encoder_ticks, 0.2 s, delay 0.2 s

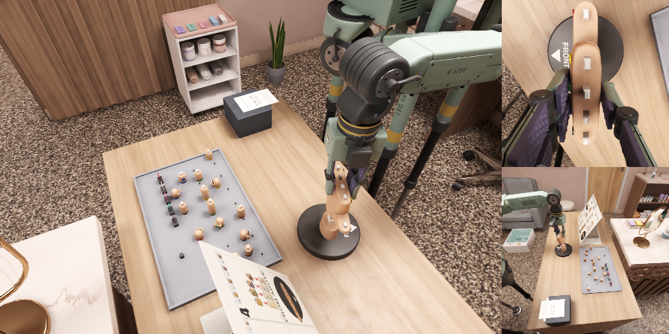R joints -111 108 73 113 66 98 111, 493 322 171, 1 0 -100, 89 -46 1, 29. Torso joints 611. Base. Camera 815 594 658, -30 -61 -74, -88 47 -3
785,3279,2874,3329,2803,3161,3315,29,611,0,0,2048

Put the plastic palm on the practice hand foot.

785,3256,2904,3352,2834,3137,3306,1,611,0,0,2048
